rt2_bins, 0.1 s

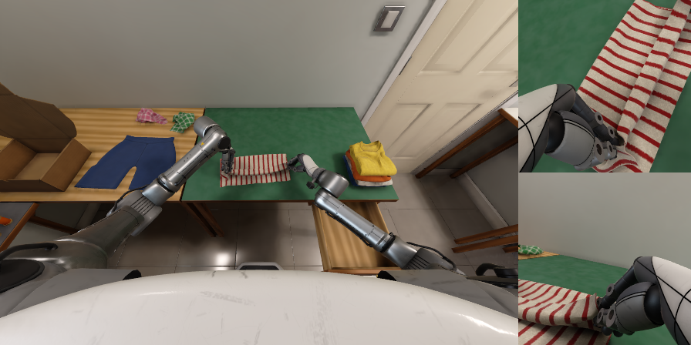R 597 -136 839, 29 58 -76, 90 11 42, 0, tips 19 51 134, 27 58 137, 6 45 131, -11 51 132. L 578 147 841, -49 9 -87, -78 40 48, 0, tips 18 -45 135, 27 -56 136, 8 -51 135, -11 -51 131. Base. Head 0 56. Camera 127 -1 1498, 56 0 -83, 0 -100 0

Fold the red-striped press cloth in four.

0 128 127 127 125 127 126 255 128 128 128 128 128 128 128 128 128 128 128 128 126 127 126 127 124 128 254 128 128 128 128 128 128 128 128 128 128 128 128 128 128 128 128 128
